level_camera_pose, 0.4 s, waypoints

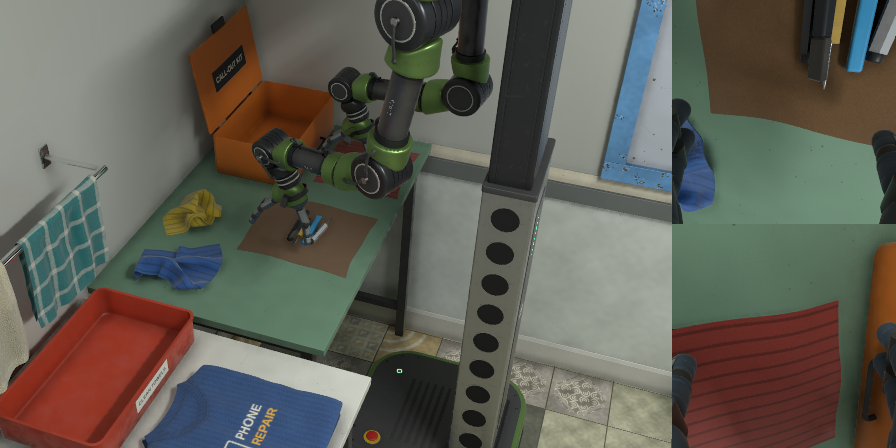R 41 1313 2026, -26 96 9, -90 -27 33, 126, tips 0 -75 146, 12 74 147, -12 74 147. L -127 1323 1726, -23 97 8, 91 24 -33, 126, tips 0 75 146, 12 -74 147, -12 -74 147. Base. Camera 1401, 1 60 80, 100 -1 0
R510828757474596509410473533126t500500500i500500500m500500500 L468831681477597508591524467126t500500500i500500500m500500500 B500500500

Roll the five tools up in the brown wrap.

R508828753475596509409473533122t500506502i500495502m500495502 L466831682477597508591524467122t500494502i500506502m500506502
